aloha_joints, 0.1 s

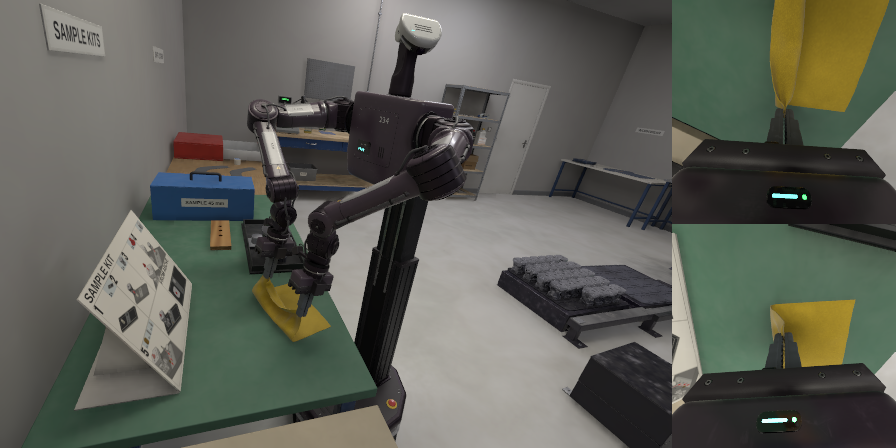R joints 86 16 -125 95 -52 -17 80, 440 -65 88, 18 -1 -98, -98 4 -18, 3. L joints 85 32 -125 101 -48 -21 62, 448 141 86, 20 -1 -98, -98 5 -20, 3. Torso joints 922. Base. Camera 899 723 661, -62 -68 -38, -77 62 14
[1.484, 0.556, -2.187, 1.756, -0.832, -0.368, 1.089, 0.02, 1.498, 0.280, -2.190, 1.665, -0.911, -0.305, 1.398, 0.02, 0.922, 0.000, 0.000, 0.000]

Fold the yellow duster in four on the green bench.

[1.399, 0.635, -2.196, 1.879, -0.714, -0.622, 1.021, 0.00, 1.457, 0.265, -2.237, 1.794, -0.900, -0.554, 1.542, 0.00, 0.922, 0.000, 0.000, 0.000]
